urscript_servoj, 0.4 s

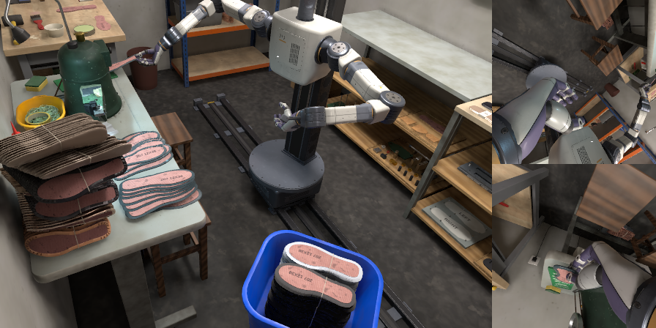R joints 51 97 -74 97 -137 27 72, 513 -683 808, 85 -52 -5, 3 14 -99, 0, tips 16 37 125, 22 51 126, 4 54 125, -13 47 122, -28 49 110. L joints 63 71 -62 98 -43 86 -92, 436 230 911, -39 -92 4, -11 9 99, 40, tips 15 -20 124, 21 -75 126, 5 -74 126, -13 -75 122, -28 -76 109. Torso joints 534. Base. Camera 1434 1004 1706, -56 -52 -65, -72 69 6
servoj([0.8828, 1.6857, -1.2941, 1.6867, -2.3898, 0.4682, 1.2634]) # right
rq_move(255) # right
set_thumb([0.016, 0.037, 0.125]) # right
set_index([0.022, 0.051, 0.126]) # right
set_middle([0.004, 0.054, 0.125]) # right
set_ring([-0.013, 0.047, 0.122]) # right
set_little([-0.028, 0.049, 0.110]) # right
servoj([1.1046, 1.2371, -1.0754, 1.7141, -0.7469, 1.5013, -1.6064]) # left
rq_move(150) # left
set_thumb([0.015, -0.020, 0.124]) # left
set_index([0.021, -0.075, 0.126]) # left
set_middle([0.005, -0.074, 0.126]) # left
set_ring([-0.013, -0.075, 0.122]) # left
set_little([-0.028, -0.076, 0.109]) # left
set_torso([0.534])
set_base([0.000, 0.000, 0.0000])

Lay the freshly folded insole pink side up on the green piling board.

servoj([0.8694, 1.5036, -1.2776, 1.4502, -2.3481, 0.4267, 1.1591]) # right
set_thumb([0.017, 0.050, 0.121]) # right
set_index([0.020, 0.042, 0.122]) # right
set_middle([0.005, 0.050, 0.123]) # right
rq_move(151) # left
set_index([0.021, -0.074, 0.126]) # left
set_little([-0.028, -0.077, 0.109]) # left
set_base([0.000, 0.000, -0.0001])
